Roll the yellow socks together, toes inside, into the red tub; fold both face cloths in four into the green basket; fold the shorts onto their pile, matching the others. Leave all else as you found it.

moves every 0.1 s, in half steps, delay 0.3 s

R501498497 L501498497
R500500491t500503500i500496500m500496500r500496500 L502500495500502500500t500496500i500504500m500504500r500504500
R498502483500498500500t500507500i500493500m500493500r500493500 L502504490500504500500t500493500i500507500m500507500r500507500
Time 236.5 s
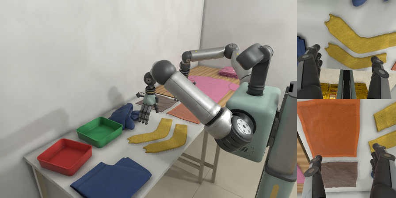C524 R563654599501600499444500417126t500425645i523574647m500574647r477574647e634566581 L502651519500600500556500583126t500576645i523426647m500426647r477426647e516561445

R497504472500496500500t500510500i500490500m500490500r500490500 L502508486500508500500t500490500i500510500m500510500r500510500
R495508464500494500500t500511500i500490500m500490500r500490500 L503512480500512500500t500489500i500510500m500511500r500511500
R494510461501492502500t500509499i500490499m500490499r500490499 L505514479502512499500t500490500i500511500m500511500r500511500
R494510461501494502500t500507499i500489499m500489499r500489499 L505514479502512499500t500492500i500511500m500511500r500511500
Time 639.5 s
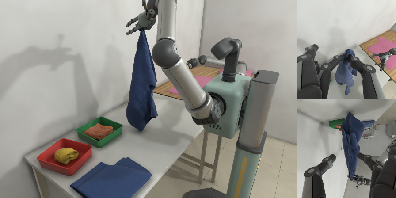C524 R548620615430526434569500427055t500463645i523602629m500535646r477603629e673606626 L489530551470550581594500534000t500510646i523422645m500492648r477415643e516540433

hold
hold
hold
hold
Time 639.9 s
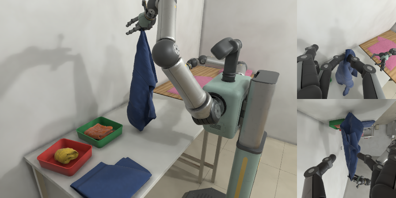C524 R548620615430526434569500427055t500463645i523602629m500535646r477603629e673606626 L489530551470550581594500534000t500510646i523422645m500492648r477415642e516540433

hold
hold
hold
hold
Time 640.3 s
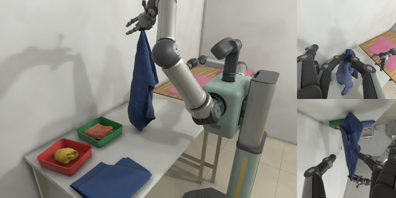C524 R548620615430526434569500427055t500463645i523602629m500535646r477603629e673606626 L489530551470550581594500534000t500510646i523422645m500492648r477415642e516540433

hold
hold
hold
hold
hold
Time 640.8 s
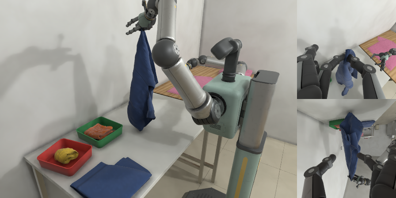C524 R548620615430526434569500427055t500463645i523602629m500535646r477603629e673606626 L489530551470550581594500534000t500510646i523422645m500492648r477415642e516540433

hold
hold
hold
hold
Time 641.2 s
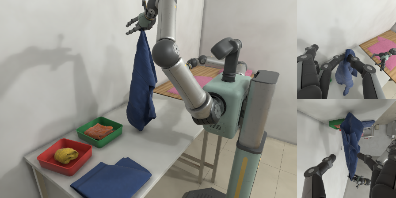C524 R548620615430526434569500427055t500463645i523602629m500535646r477603629e673606626 L489530551470550581594500534000t500510646i523422645m500492648r477415642e516540433

hold
hold
hold
hold
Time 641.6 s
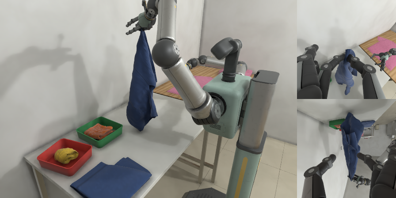C524 R548620615430526434569500427055t500463645i523602629m500535646r477603629e673606626 L489530551470550581594500534000t500510646i523422645m500492648r477415642e516540433

hold
hold
hold
hold
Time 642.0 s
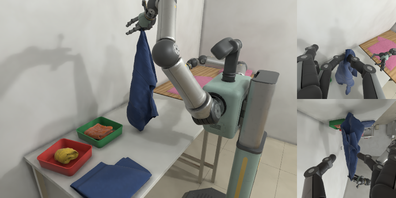C524 R548620615430526434569500427055t500463645i523602629m500535646r477603629e673606626 L489530551470550581594500534000t500510646i523422645m500492648r477415642e516540433

hold
hold
hold
hold
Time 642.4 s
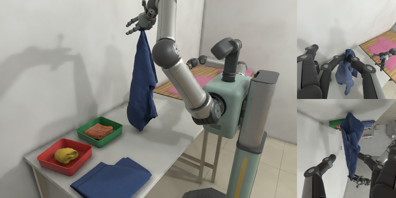C524 R548620615430526434569500427055t500463645i523602629m500535646r477603629e673606626 L489530551470550581594500534000t500510646i523422645m500492648r477415642e516540433

hold
hold
hold
hold
